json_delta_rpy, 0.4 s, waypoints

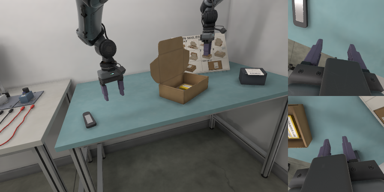R 260 -287 182, 0 0 -100, 17 -99 0, 32. L 351 381 118, 3 -1 -100, -17 -99 0, 66. Base. Camera -236 703 408, 69 -58 -43, -68 -73 -10

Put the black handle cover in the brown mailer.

{"right": {"position": {"x": 0.1, "y": 0.1, "z": 0.2}}, "left": {"position": {"x": 83.5, "y": 101.8, "z": -19.5}, "rotation": {"roll": 0.6, "pitch": 1.8, "yaw": -3.5}}}
